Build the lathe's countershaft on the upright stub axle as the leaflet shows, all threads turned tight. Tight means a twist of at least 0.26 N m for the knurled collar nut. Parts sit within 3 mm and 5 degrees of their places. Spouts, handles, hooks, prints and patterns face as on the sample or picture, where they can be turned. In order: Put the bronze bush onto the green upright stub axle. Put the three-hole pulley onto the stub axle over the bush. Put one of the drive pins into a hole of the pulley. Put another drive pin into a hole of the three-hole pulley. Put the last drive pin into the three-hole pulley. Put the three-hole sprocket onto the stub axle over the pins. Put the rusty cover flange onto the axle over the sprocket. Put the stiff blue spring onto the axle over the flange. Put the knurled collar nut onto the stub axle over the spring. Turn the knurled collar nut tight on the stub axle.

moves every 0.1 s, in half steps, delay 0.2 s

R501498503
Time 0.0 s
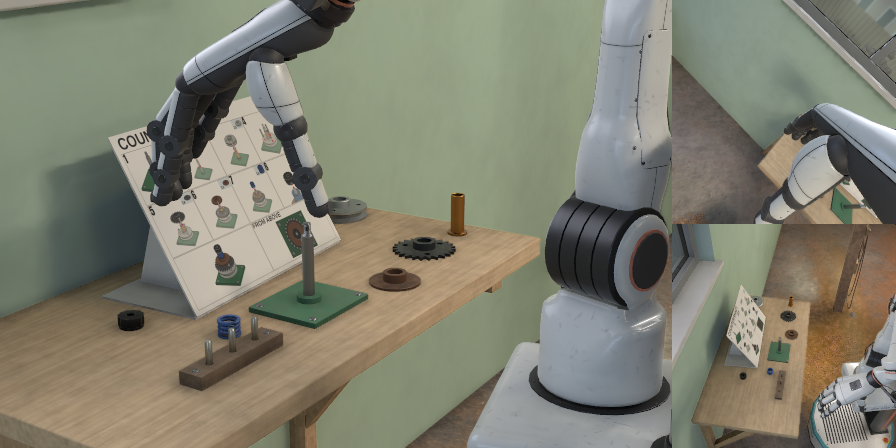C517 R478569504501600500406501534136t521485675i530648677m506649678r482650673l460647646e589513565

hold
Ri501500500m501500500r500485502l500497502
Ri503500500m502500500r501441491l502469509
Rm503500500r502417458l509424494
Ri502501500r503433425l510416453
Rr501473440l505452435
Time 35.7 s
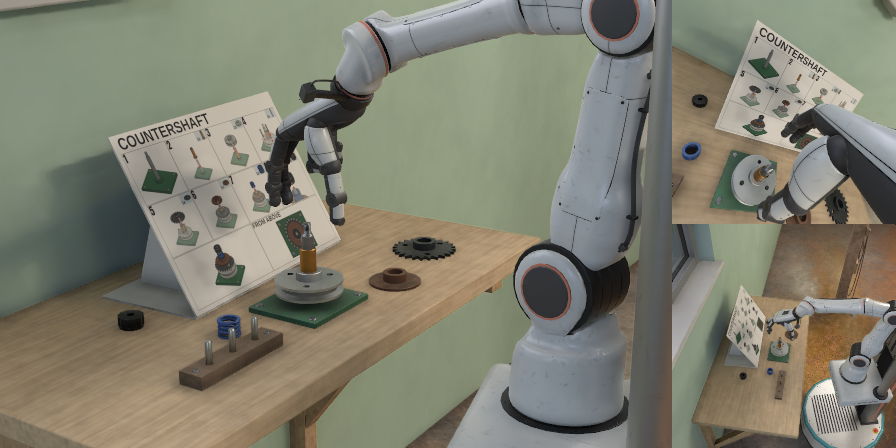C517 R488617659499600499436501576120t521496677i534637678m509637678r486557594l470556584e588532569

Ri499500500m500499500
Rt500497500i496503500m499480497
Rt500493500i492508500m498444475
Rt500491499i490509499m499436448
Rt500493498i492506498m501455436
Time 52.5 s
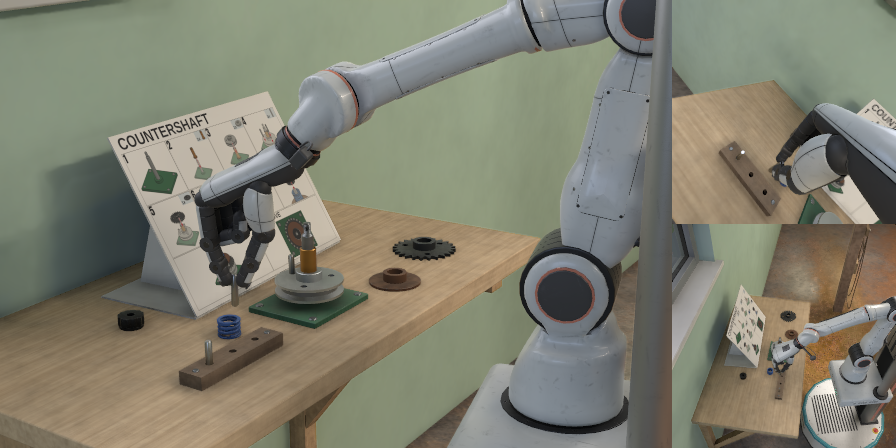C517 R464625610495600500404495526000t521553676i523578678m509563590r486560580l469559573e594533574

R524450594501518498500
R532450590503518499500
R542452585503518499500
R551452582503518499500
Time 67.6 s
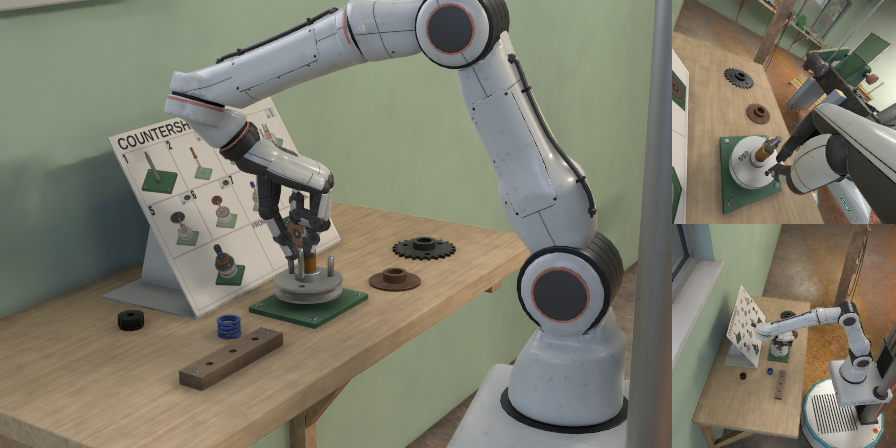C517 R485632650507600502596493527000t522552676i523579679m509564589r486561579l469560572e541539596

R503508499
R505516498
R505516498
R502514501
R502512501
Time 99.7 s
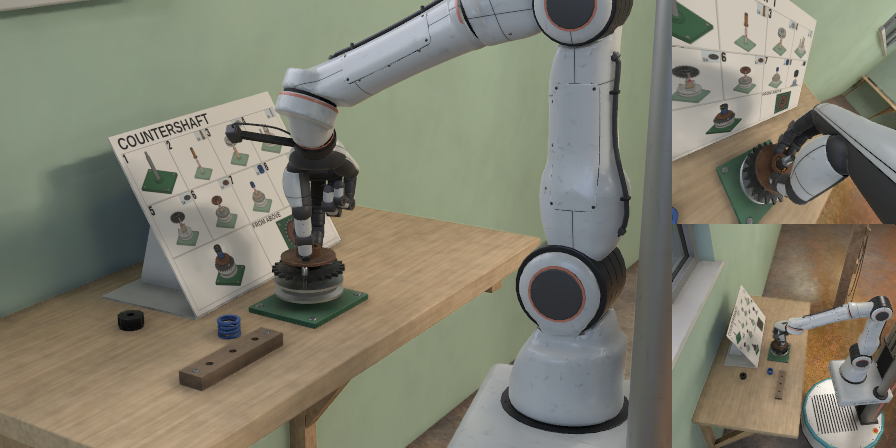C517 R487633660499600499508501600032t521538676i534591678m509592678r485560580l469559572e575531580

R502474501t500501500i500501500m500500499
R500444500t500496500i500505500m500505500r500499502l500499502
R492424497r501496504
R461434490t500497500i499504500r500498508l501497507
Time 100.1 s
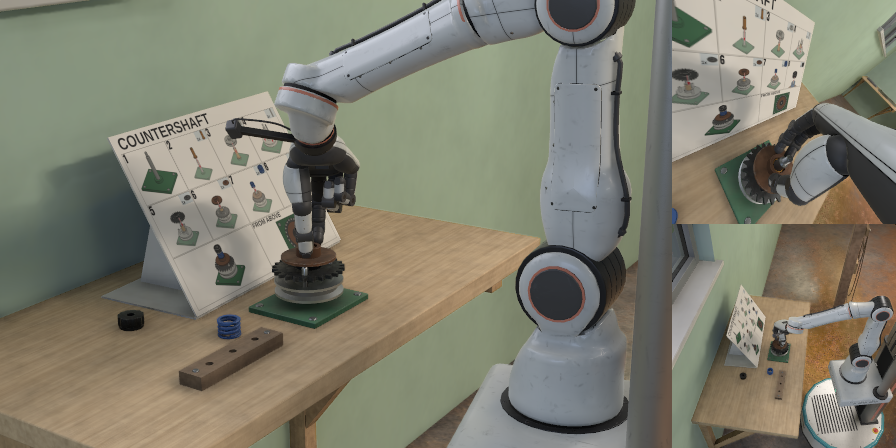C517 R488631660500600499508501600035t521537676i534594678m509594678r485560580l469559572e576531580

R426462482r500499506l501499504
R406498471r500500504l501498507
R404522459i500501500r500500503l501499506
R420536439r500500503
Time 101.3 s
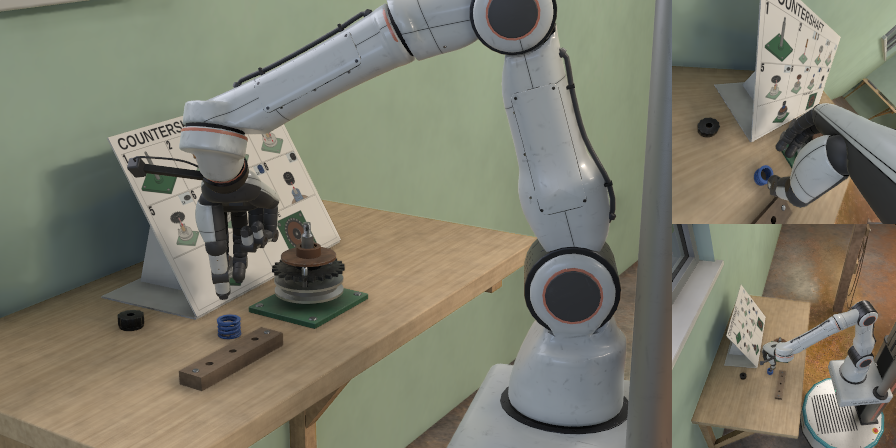C517 R458641631501600501507499600044t521534676i534599678m509599678r486557594l469556585e553534584

R502502501
R502498501
hold
hold
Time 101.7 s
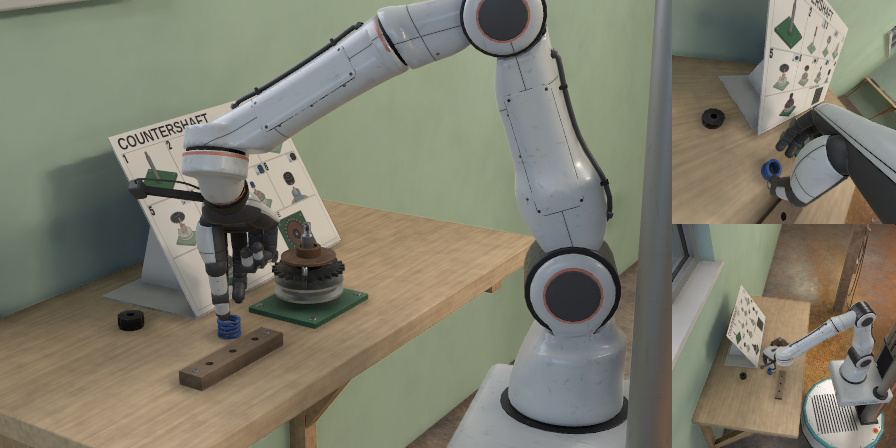C517 R458645631500600500507500600044t521534676i534599678m509599678r486557594l469556585e552534584

hold
hold
R504498501
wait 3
R501508498
R501518498498500499500
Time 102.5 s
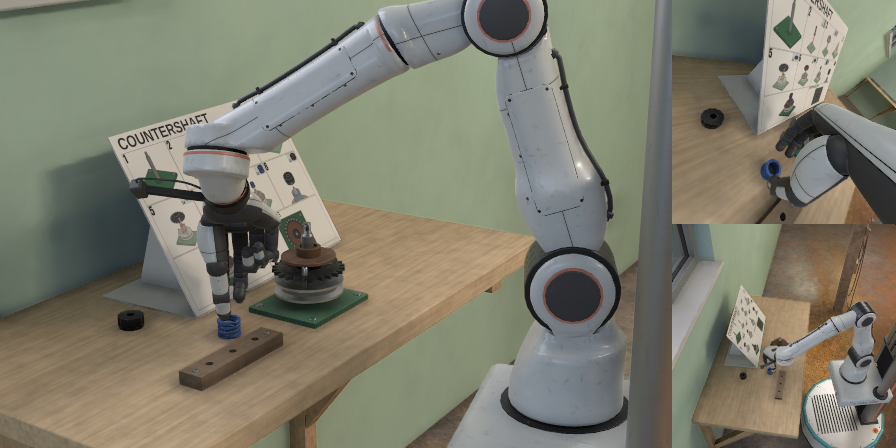C517 R458645631500600500507500600044t521534676i534599678m509599678r486557594l469556585e552534584

R503528499
R502532501
R502526501
R502514501
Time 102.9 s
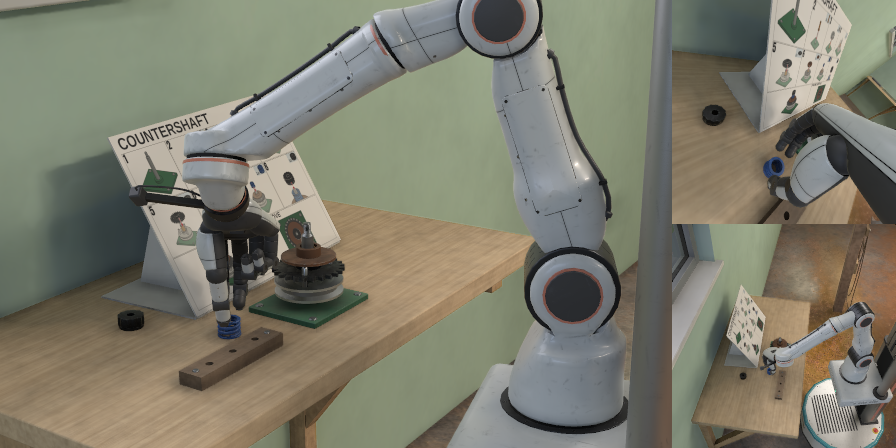C517 R458650631501600499507501600044t521534676i534599678m509599678r486557594l469556585e549535584

hold
hold
hold
Rt500505500i500495500m500494500
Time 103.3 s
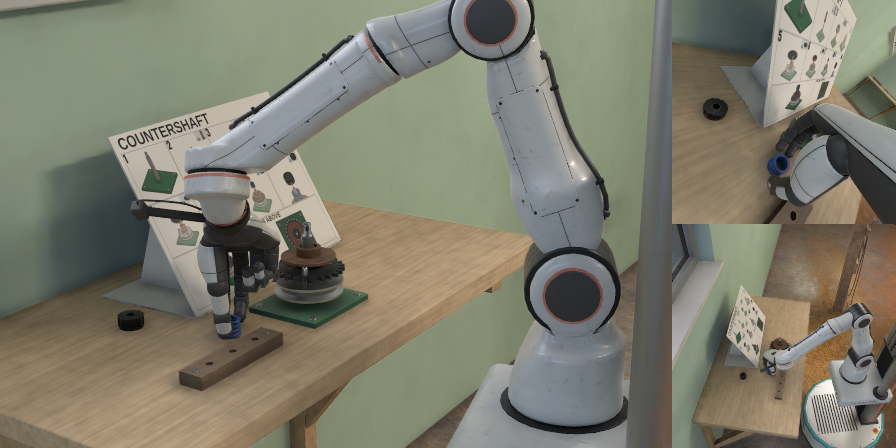C517 R458653631501600499507501600044t521534676i534599678m509599678r486557594l469556585e549535584

R502500501t500511500i500489500m500489500
Rt500502500i500499500m500499500
Rt500506499i500498499m500498499r500500498l501500498
Rt501509498i499497499m500496498r500500496l501501496
Rt501511497i499494499m500494498r500500496
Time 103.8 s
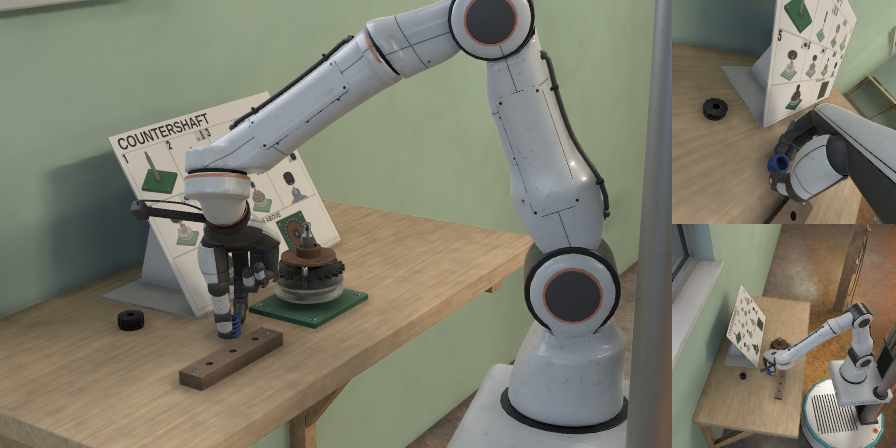C517 R458653631501600499507501600032t521540676i534594678m509594678r486557593l470556584e549535584

Rr500500496l501501496
Rt500509498m500495499r500500496l501501497
Rr500501496l501501497
Rr500501496l500501497
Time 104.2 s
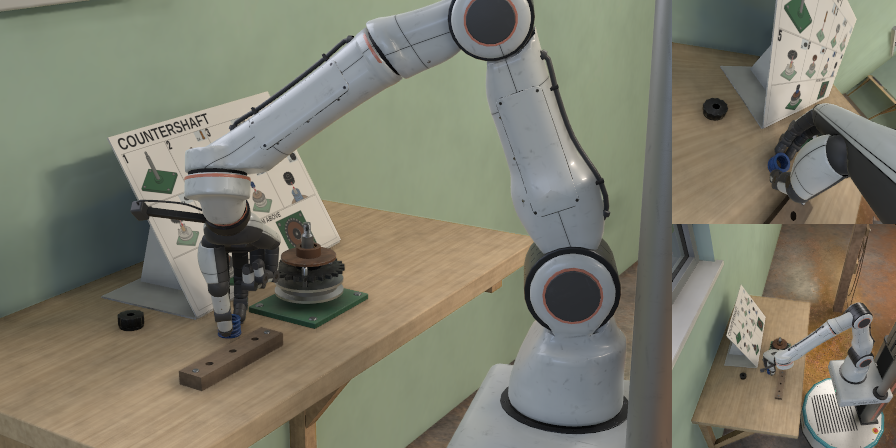C517 R458653631501600499507501600027t522543676i533592678m509592677r486557588l470557580e549535584

Ri500495499m500494498r500501496l500500497
R502492501t501510498r500501496l500501497
R502480501r499501496l500501497
R504462501i499495499r499501497l500501497
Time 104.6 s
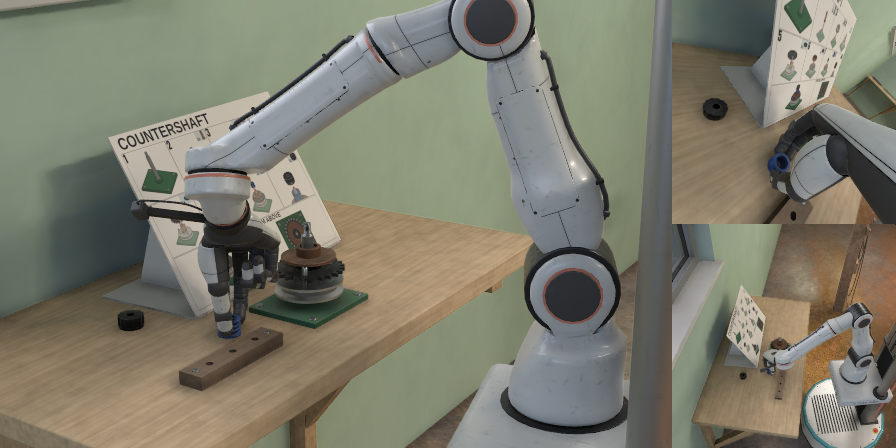C517 R458653631501600499507501600027t521543676i534592678m509591678r486558583l470558576e549535584

R509446505t500511497r499502498
R518428515
R529418525
R540412538
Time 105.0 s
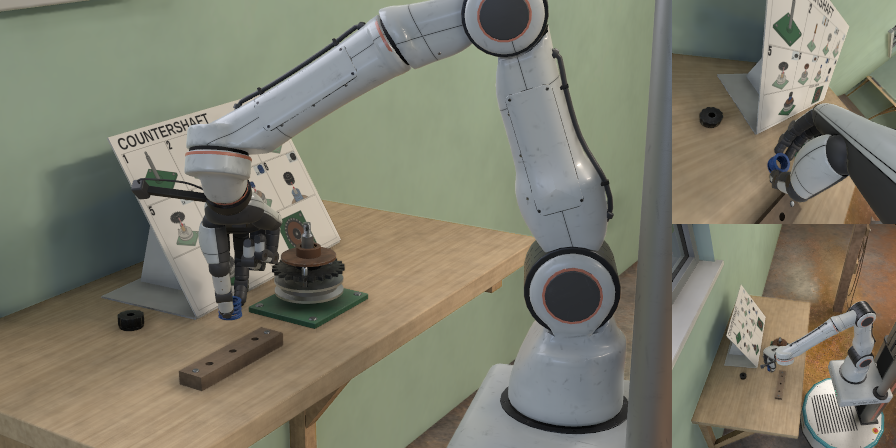C517 R459644631501600499507501600027t522543676i534591678m509592678r486560580l469559572e553534584

R550420545
R556428552
R561434556
R563440556503500499500
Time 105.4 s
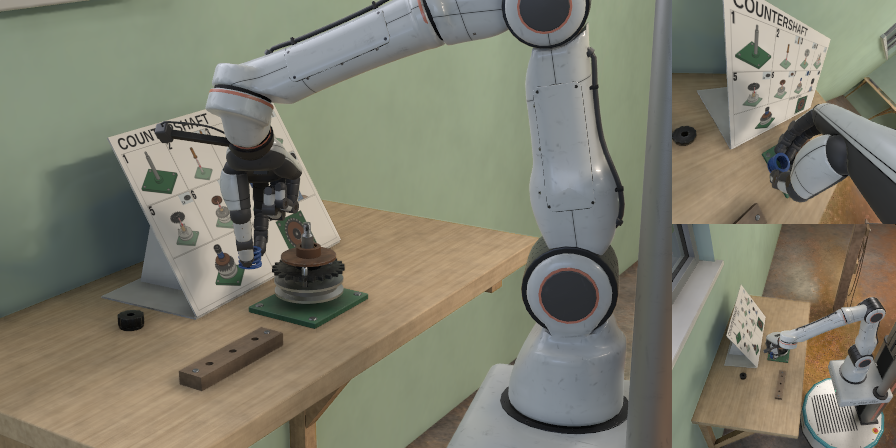C517 R468626640500600499507501600027t521543676i534592678m509592678r486560580l469559572e565532583

R565448557
R562464558
R555482554
R535504532
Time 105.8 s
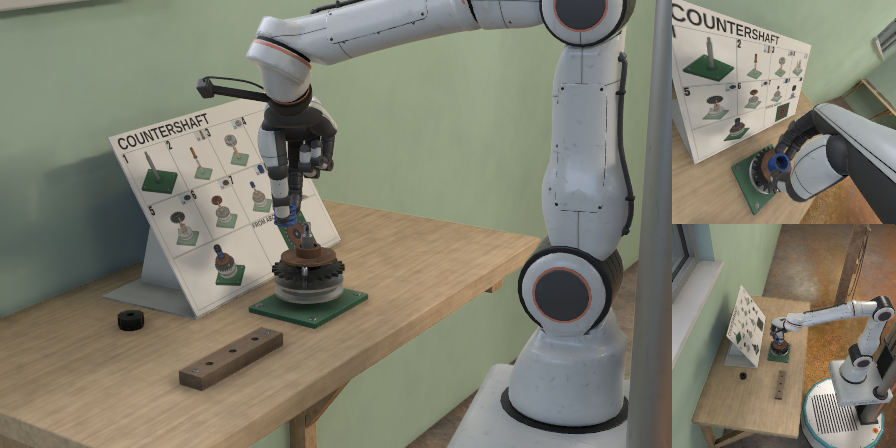C517 R482613654500600499507501600027t521543676i534592678m509592678r486560580l469559572e578531579

R516516514
R503514503
hold
hold
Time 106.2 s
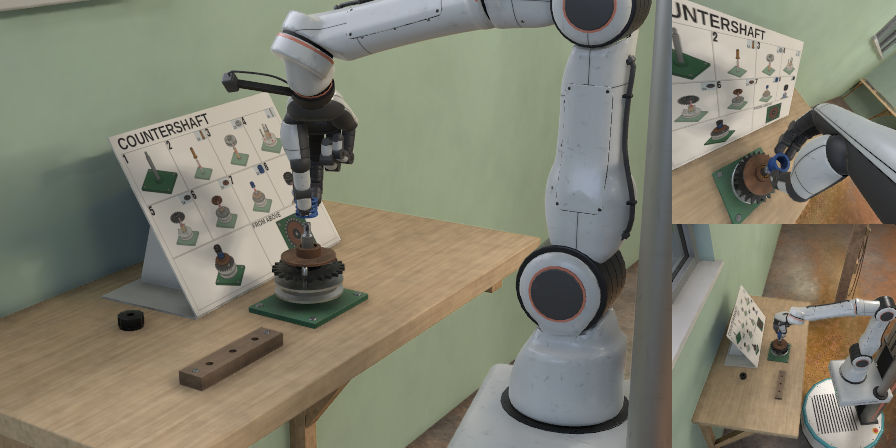C517 R487615659500600499507501600027t521543676i534592678m509592678r486560580l469559572e580531578

R503500499
R502502501
R502508501501500503500
R502518501
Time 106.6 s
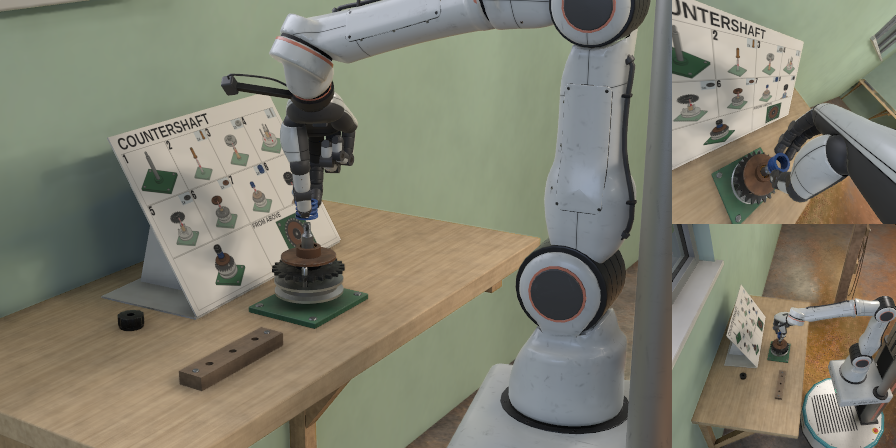C517 R487615659501600499507501600027t521543676i534592678m509592678r486560580l469559572e580531578

R503530499501500503500
R500538500
R500538500
R502534501
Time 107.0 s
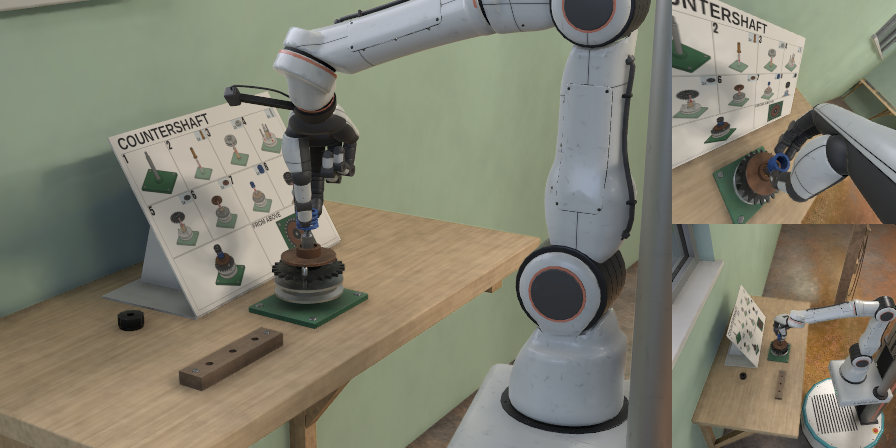C517 R487622659499600500507500600027t521543676i534592678m509592678r486560580l469559572e579531578

R503524499
R500514500
R500506500
hold
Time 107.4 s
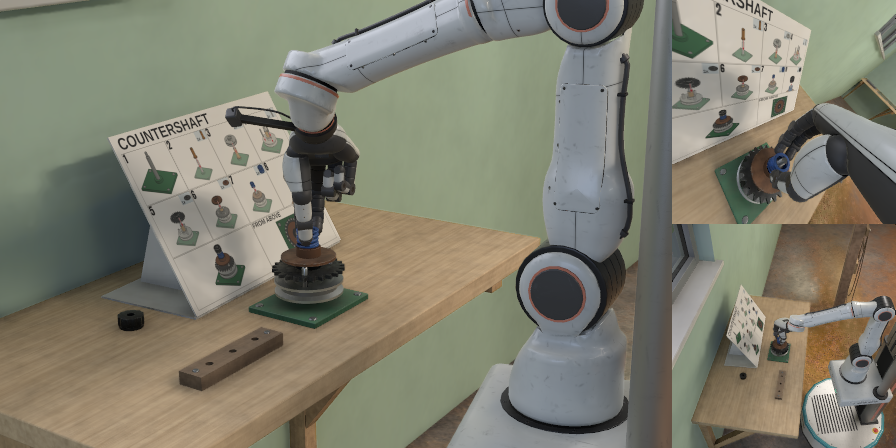C517 R487627659499600500507500600027t521543676i534592678m509592678r486560580l469559572e578531579

hold
R503500499t500505499i500497499m500497499
Rt500499500i500499500m500499500
R502496501i500501500m500501500
R500494500t500499500i500502500m500502500
R500488500t500499500i500503500m500503500
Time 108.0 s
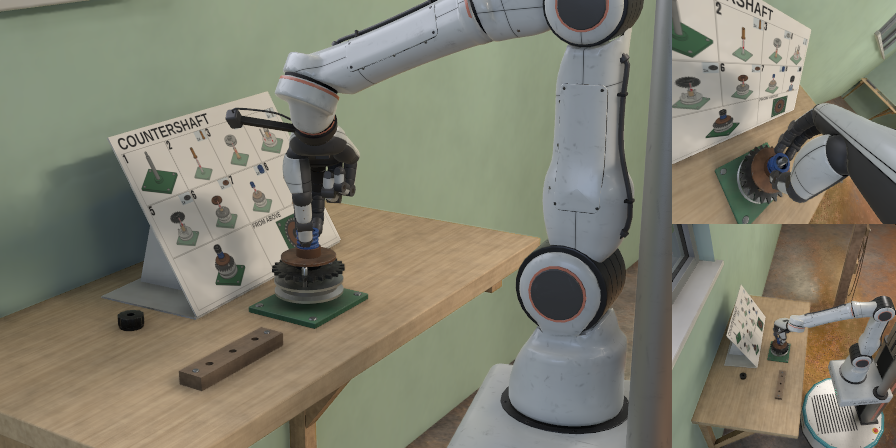C517 R487627659499600500507500600029t521541676i534592678m509592678r486560580l469559572e578531579

R500480500t500498500i500503500m500503500
R502462501t500494500i500505500m500505500r500500504l501498504
R501446503t500494500r500498505l500498505
R501450503r501496506l501497505
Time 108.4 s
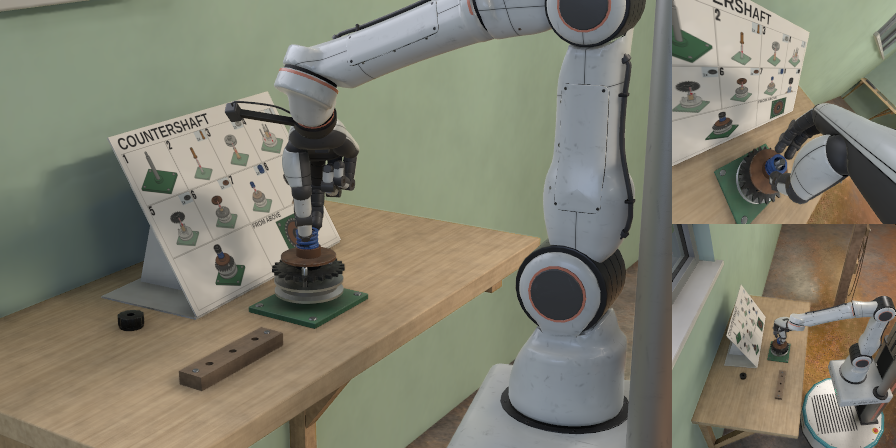C517 R487624659499600500507500600034t521540676i534595678m509596678r486560580l469559572e578531579

R500468500r500498507l501499506
R500486500r500500506l501499505
Rr500501505l501500505
Rr500500503
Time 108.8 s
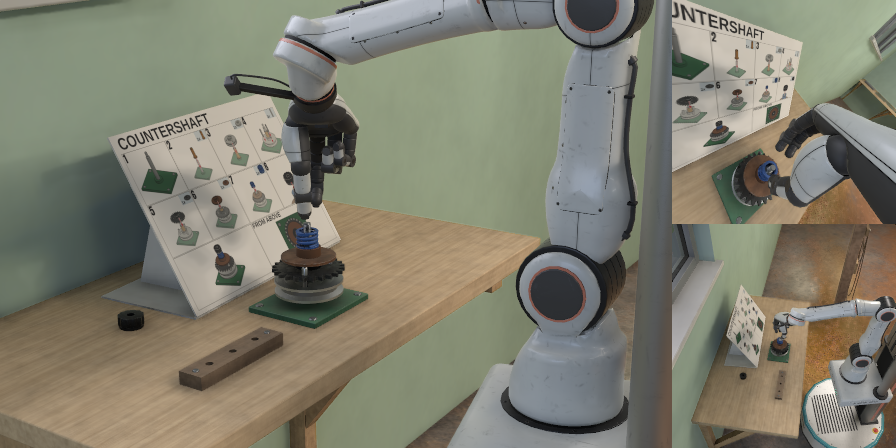C517 R487615659499600500507500600043t521535676i534599678m509599678r486557589l470556580e580531578

Rr500500503l500500502
Rl500500501
hold
Rt500498501i499503501m500499499
Rt500488502i498515503m499487492
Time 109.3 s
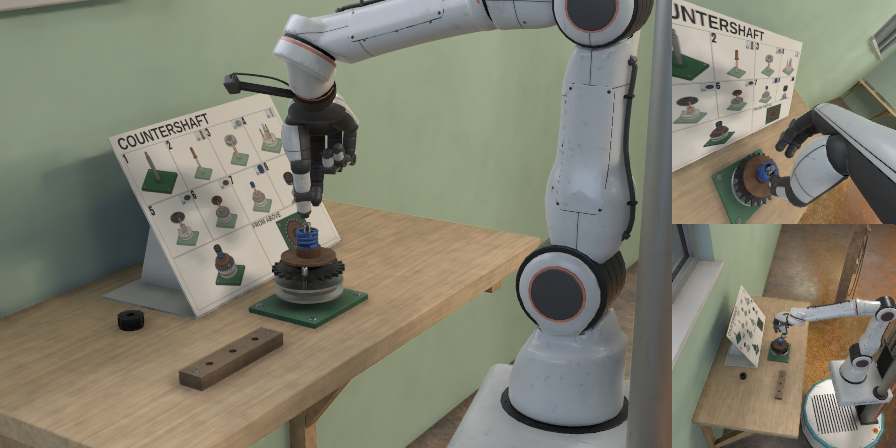C517 R487615659499600500507500600043t521534676i534599678m509599678r486557594l470555585e580531578

Rt500471503i495531503m498469469
Rt501464500i494540498m499470449
Rt500465497i492529496m503481444
Rt500478496i492517496m501495464
Ri495506498
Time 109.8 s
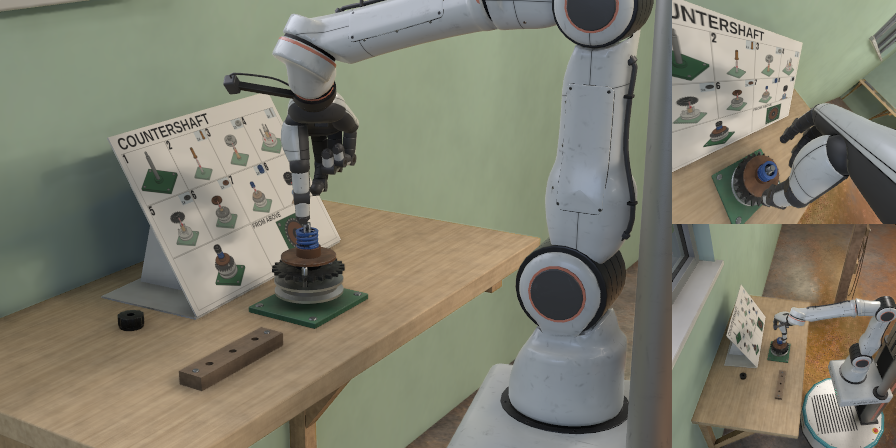C517 R487615659499600500507500600072t521506679i529632681m507567643r486557594l470555585e580531578

Rm500500495
hold
R500494500t500506501i500493501
R497482497500502500500t500511502i500489502
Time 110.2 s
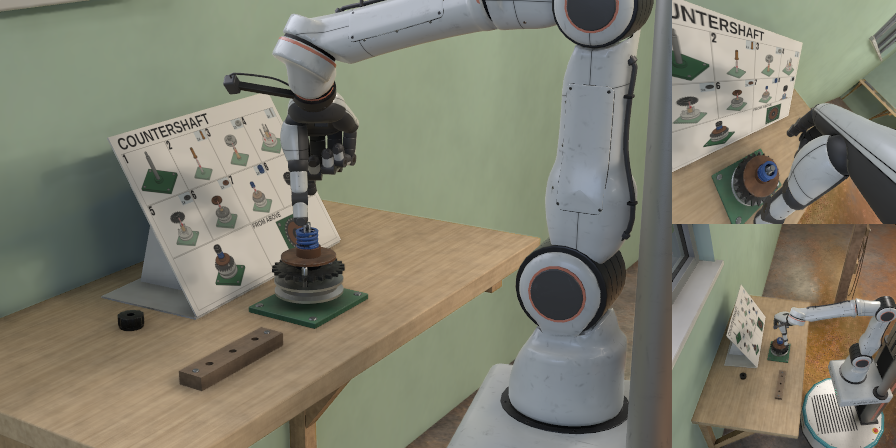C517 R487615659499600500507500600099t521484675i521648676m508562606r486557594l470555585e580531578

R481478487501502498500t500513501i500488501
R460482471501504496500t500512500i500488500
R438498454501504496500t500510500i500488500
R425516448501504496500t500510500i500488500
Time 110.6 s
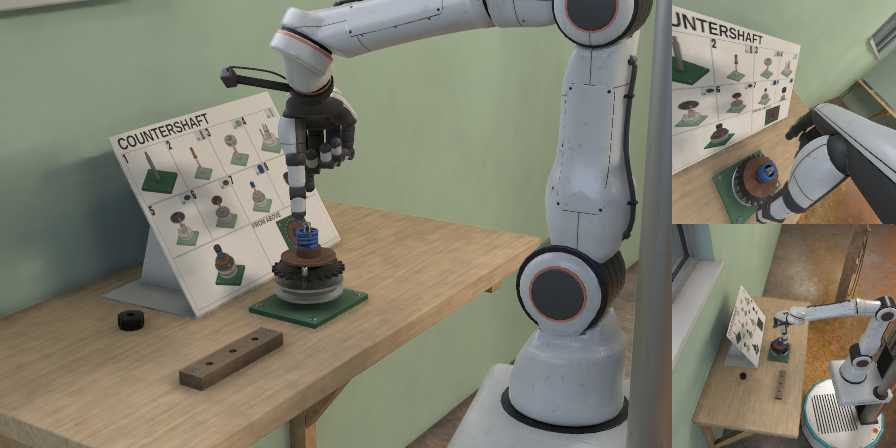C517 R484612657500600501508499600079t521498677i521634678m508562606r486557594l470555585e578531579

R420530446501504496500t500511500i500488500
R417538447501504498500t500510500i500488500
R418538451501504498500t500509500i500488500
R418538456501504498500t500509500i500488500
